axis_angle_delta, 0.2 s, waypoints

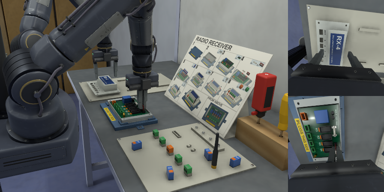R 419 -17 44, 0 0 -100, 100 1 0, 4. L 371 327 66, 0 0 -100, 100 1 0, 80. Base. Camera 83 -869 443, 35 86 -37, 93 -37 0

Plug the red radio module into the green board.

right position: 0.0 0.0 -1.1; rotation: -0.05 1.00 -0.03 0.2; gripper: 0.0
left position: 0.1 0.0 0.0; rotation: 0.31 0.95 -0.04 0.1
base: 0.0 0.0 0.0
